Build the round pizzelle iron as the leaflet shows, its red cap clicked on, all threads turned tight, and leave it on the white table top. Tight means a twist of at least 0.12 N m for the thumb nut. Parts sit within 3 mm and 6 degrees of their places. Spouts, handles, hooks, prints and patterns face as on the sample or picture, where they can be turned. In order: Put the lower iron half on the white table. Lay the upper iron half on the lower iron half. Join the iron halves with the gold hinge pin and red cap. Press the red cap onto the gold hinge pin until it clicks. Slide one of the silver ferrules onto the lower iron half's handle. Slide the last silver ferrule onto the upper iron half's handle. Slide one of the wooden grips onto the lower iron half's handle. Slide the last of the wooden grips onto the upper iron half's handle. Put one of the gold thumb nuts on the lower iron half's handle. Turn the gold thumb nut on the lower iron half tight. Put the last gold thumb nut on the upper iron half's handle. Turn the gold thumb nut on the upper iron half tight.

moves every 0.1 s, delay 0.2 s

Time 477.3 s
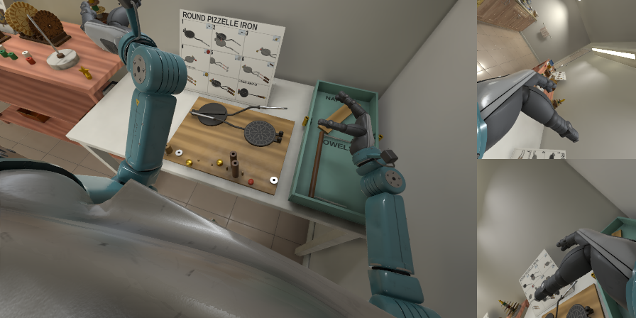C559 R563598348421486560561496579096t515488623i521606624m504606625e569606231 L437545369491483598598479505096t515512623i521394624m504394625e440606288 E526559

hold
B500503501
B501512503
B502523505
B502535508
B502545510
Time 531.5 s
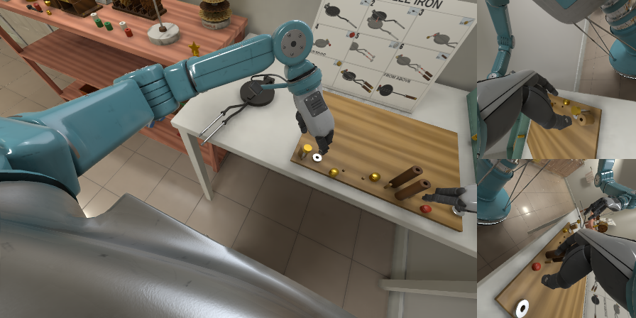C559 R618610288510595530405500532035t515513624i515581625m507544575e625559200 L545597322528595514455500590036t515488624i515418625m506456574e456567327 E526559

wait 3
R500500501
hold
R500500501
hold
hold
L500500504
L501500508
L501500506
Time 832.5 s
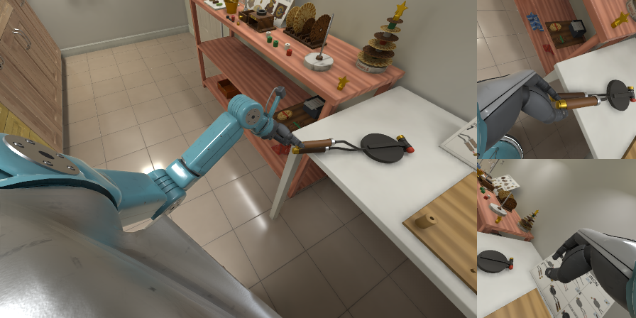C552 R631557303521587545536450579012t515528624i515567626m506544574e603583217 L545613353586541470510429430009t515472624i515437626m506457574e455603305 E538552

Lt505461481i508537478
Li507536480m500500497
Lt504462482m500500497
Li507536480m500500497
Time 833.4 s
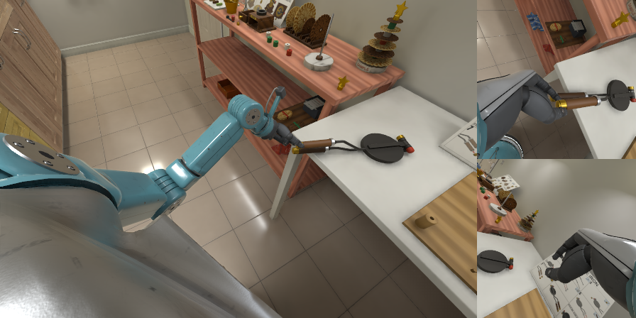C552 R631557303521587545536450579012t515528624i515567626m506544574e603583217 L545613353586541470510429430006t515470624i516440625m506456567e455603304 E538552

L500499500
hold
Lt505463482i507536479m500499499
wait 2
L500499500503500500500
L500498500506500500500
L500498499508501501500
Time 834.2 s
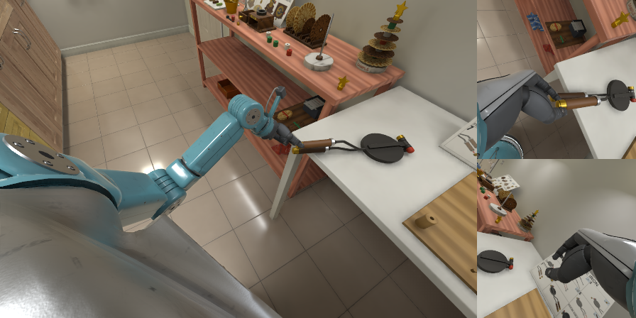C552 R631557303521587545536450579012t515528624i515567626m506544574e603583217 L545613353586542470510429430007t515469624i516440625m506455563e455603304 E538552

L500499499509501501500
L500499499510500501500
L500499498512500501500
L500498498514500501500
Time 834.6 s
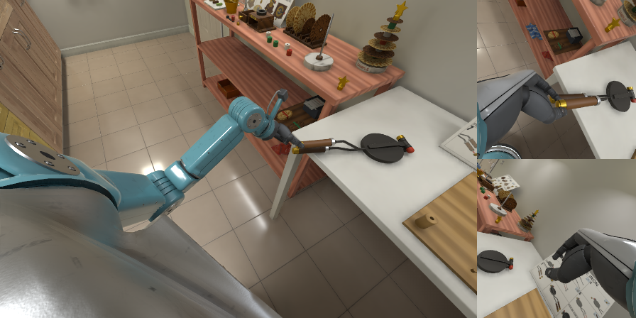C553 R631557303521587545536450579012t515528624i515567626m506544574e603583217 L545613353585546474510437423007t515469624i516440625m506455563e453604303 E538552

L500499498515500502500
L500498499517500502500
L500499498518501502500
L500499498519501502500
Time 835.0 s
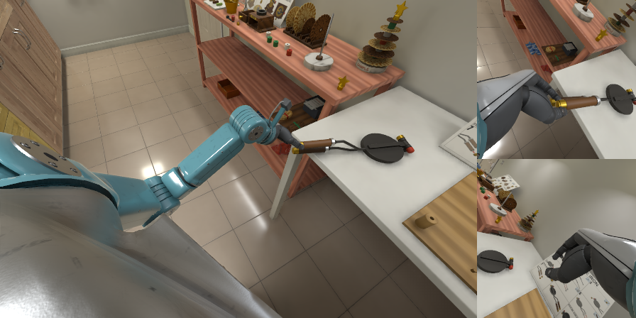C552 R631557303521587545536450579012t515528624i515567626m506544574e603583217 L545613353584552484512454412007t515469624i516440625m506455563e451605301 E538552

L500499498519500502500e491503491
L500499498519500502500
L500499498517500502500
L500499498511500501500
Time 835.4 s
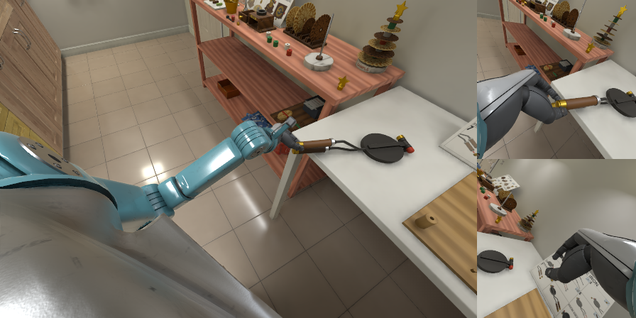C552 R631557303521587545536450579012t515528624i515567626m506544574e603583217 L545613353582558501513483402007t515469624i516440625m506455563e447607296 E538552

hold
hold
hold
L500499499508501501500
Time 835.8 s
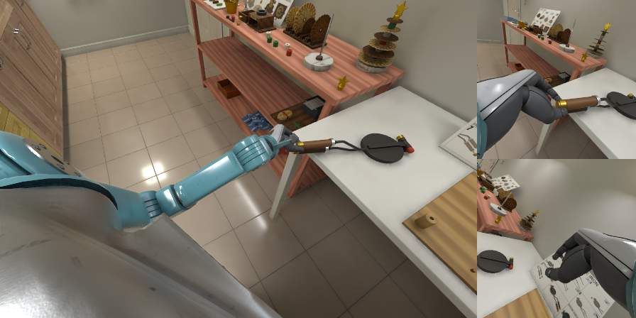C552 R631557303521587545536450579012t515528624i515567626m506544574e603583217 L545613352581558509513497401007t515469624i516440625m506455563e447608293 E538552

L500499498516501502500
L500500498518500502500
L500500498519500502500
L500500497519500502500
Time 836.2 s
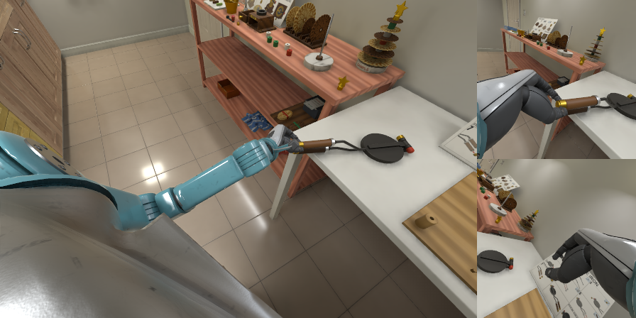C553 R631557303521587545536450579012t515528624i515567626m506544574e603583217 L545613352580558515512508401007t515470624i516440625m506455563e446609291 E538552

L500500497519500502500e498504486
L500500498518500502500
L499500499519501502500e498502490
L499500499519500502500e497501493
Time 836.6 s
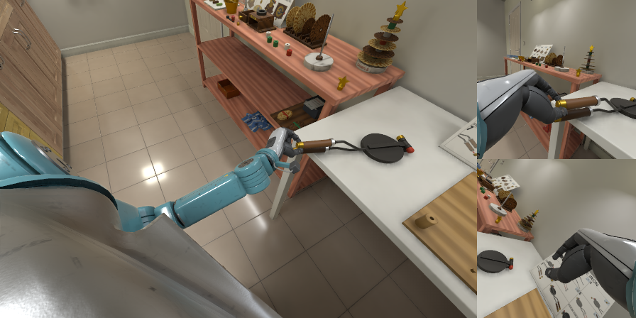C552 R631557303521587545536450579012t515528624i515567626m506544574e603583217 L545613352578554531512535407007t515470624i516440625m506455563e446610285 E538552

L500501498519500503500
L500501497519500503500e499500496
L500501498517501502500
L500501499511501501500
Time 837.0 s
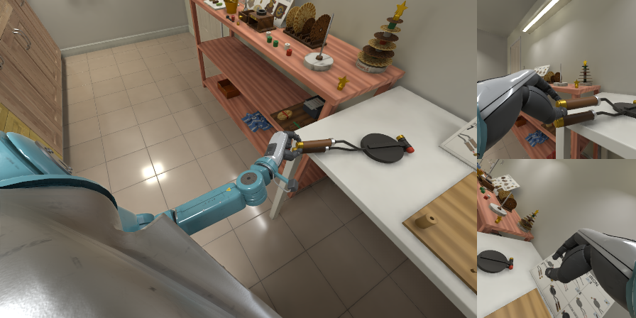C553 R631557303521587545536450579012t515528624i515567626m506544574e603583217 L545613352576547544510559420007t516470624i516440625m506455563e446611280 E538552

hold
hold
hold
L500500500508500501500
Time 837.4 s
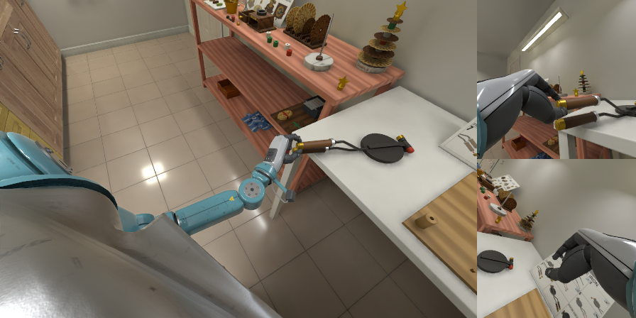C552 R631557303521587545536450579012t515528624i515567626m506544574e603583217 L546613352576540551508572431007t516470624i516440625m506455563e445611281 E538552

L500501499515500502500
L500502499519500503500
L500502499518500503500
L499501499511500502500
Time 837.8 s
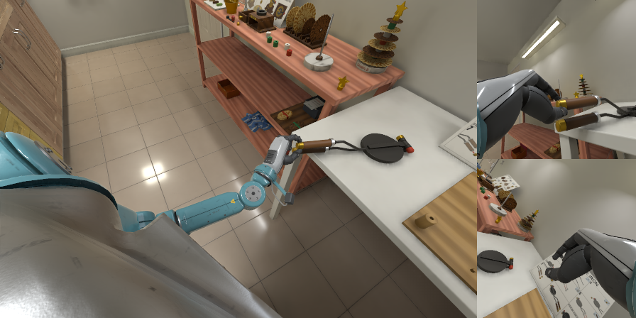C552 R631557303521587545536450579012t515528624i515567626m506544574e603583217 L546613352575536555507579439007t516470624i516440625m506455563e444611284 E538552

hold
hold
Lt503471488i505528486
Lt501489497i501510497
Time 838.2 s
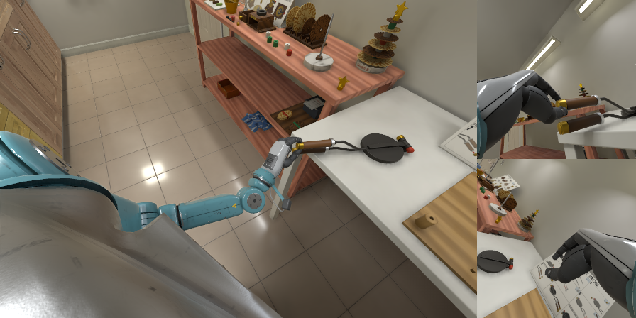C552 R631557303521587545536450579012t515528624i515567626m506544574e603583217 L546613351574528561505588453007t516470624i516440625m506455563e444609288 E538552

L500500500499500500500t500501500i500499500
Lt500501500i500499500
L500500500498501499500t500502500i500499500
L500500501495500499500t500502500i500499500
L500499502483499498500t500505500i500495500m500500502
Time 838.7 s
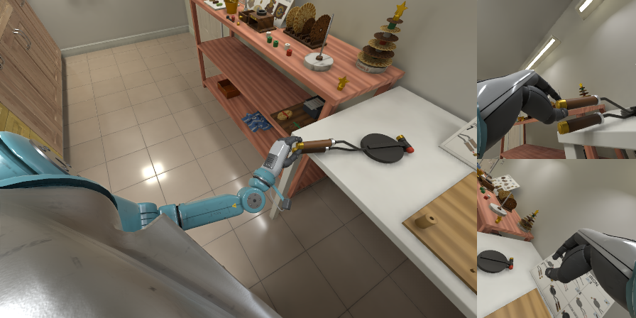C552 R631557303521587545536450579012t515528624i515567626m506544574e603583217 L546613351574528561505588452010t516472624i516437625m506455563e444609288 E538552

L500498502471499497500t500505500i500491500m500501505e511509462
L499496502469500496500t499504500i499493500m500501504
L499495502473500496500t499501500i499497500m500501507e501501498
L500498503471500496500m500500506e493496524
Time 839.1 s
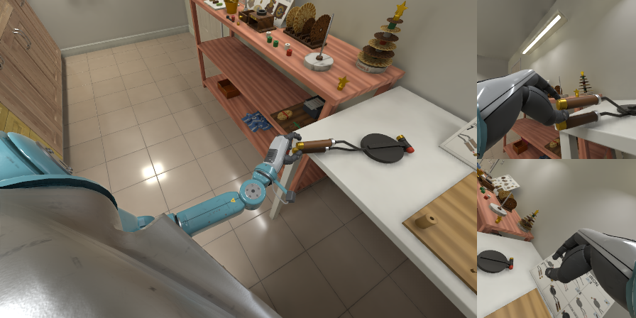C552 R631557303521587545536450579012t515528624i515567626m506544574e603583217 L545613352575542551509570429018t516477624i516431626m506456566e446611280 E538552

L500501504466500496500m500500505
L500501503460500495500
L500500503455500495500m500500502e503489537
L500501504451501495500
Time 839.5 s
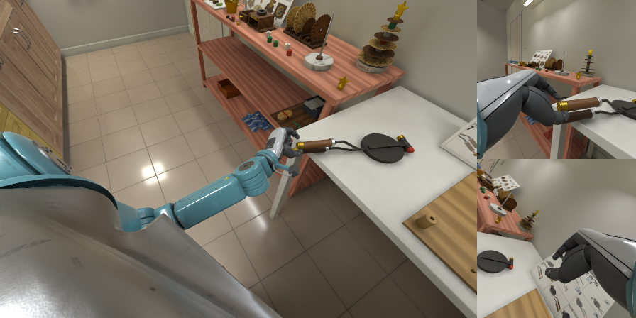C552 R631557303521587545536450579012t515528624i515567626m506544574e603583217 L545613353579555529513531406019t515477624i515429626m506457573e446610284 E538552

L500502504450501494500
L500503503449500494500
L500502503451500494500
L501501501467500496500
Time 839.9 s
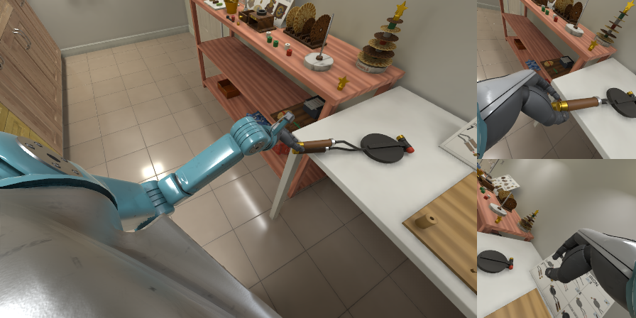C552 R631557303521587545536450579012t515528624i515567626m506544574e603583217 L545613353584554489512462409019t515477624i515429626m506457574e449606299 E538552

hold
L500500499498500500500
hold
hold
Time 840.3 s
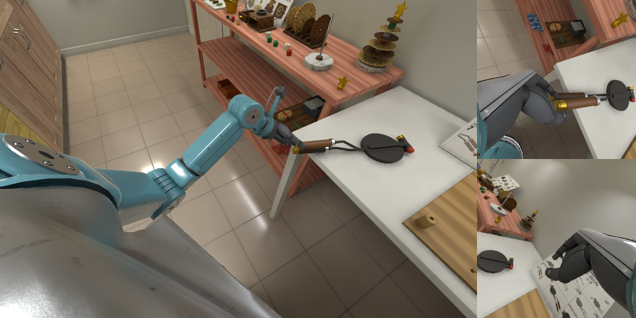C552 R631557303521587545536450579012t515528624i515567626m506544574e603583217 L545613353586541470510429430019t515477624i515429626m506457574e454603305 E538552

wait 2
Lt500496500i500506500
hold
Lt500496500i500506500
Lt500496500i500506500
Li501506500
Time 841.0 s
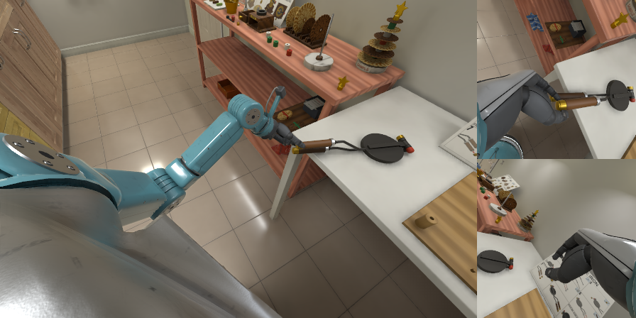C552 R631557303521587545536450579012t515528624i515567626m506544574e603583217 L545613353586541470510429430014t515474624i515433626m506457574e454603305 E538552

Lt500501500i501506500
Lt501488497i502514496m500500499
Lt503473490i505527488m500500497
Lt505460481i508536478
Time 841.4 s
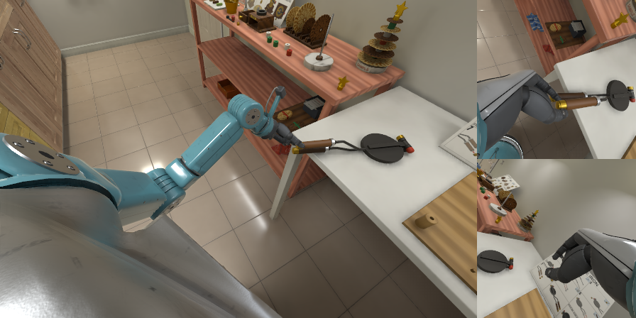C552 R631557303521587545536450579012t515528624i515567626m506544574e603583217 L545613353586541470510429430010t515473624i516439626m506457574e454603305 E538552

Li508535479m500500497
Lt505461482i508537479m500500497
Lm500500497
Lm500500497
